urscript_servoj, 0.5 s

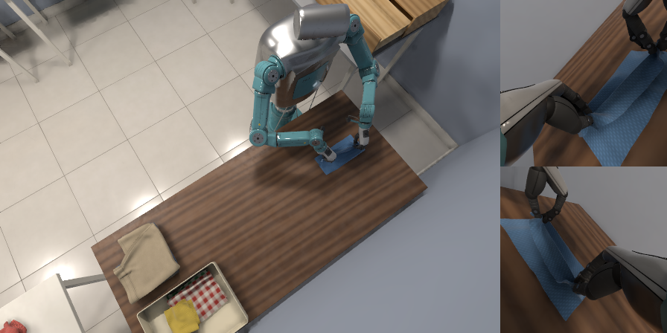R joints 41 34 -53 108 28 -69 41, 496 -119 54, -2 8 -100, 96 29 0, 0, tips 16 36 125, 21 48 125, 6 48 125. L joints 45 23 -52 96 26 -69 36, 530 70 50, -2 -7 -100, -95 33 0, 0, tips 16 -39 123, 21 -53 125, 5 -53 124. Torso joints 305. Base. Camera 650 -747 1487, -24 17 -96, 57 82 0
servoj([0.7166, 0.5990, -0.9171, 1.8862, 0.4893, -1.1960, 0.7112]) # right
rq_move(255) # right
set_thumb([0.016, 0.036, 0.125]) # right
set_index([0.021, 0.048, 0.125]) # right
set_middle([0.006, 0.048, 0.125]) # right
servoj([0.7767, 0.3995, -0.9126, 1.6822, 0.4479, -1.1965, 0.6202]) # left
rq_move(255) # left
set_thumb([0.016, -0.039, 0.123]) # left
set_index([0.021, -0.053, 0.125]) # left
set_middle([0.005, -0.053, 0.124]) # left
set_torso([0.305])
set_base([0.000, 0.000, 0.0000])

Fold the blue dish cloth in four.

servoj([0.6405, 0.6191, -0.9231, 1.9012, 0.4013, -1.1079, 0.7375]) # right
set_thumb([0.020, 0.070, 0.109]) # right
set_index([0.018, 0.026, 0.113]) # right
set_middle([0.005, 0.037, 0.119]) # right
servoj([0.7263, 0.4113, -0.9239, 1.6896, 0.3830, -1.1330, 0.6377]) # left
set_thumb([0.017, -0.056, 0.116]) # left
set_index([0.020, -0.042, 0.120]) # left
set_middle([0.005, -0.048, 0.122]) # left
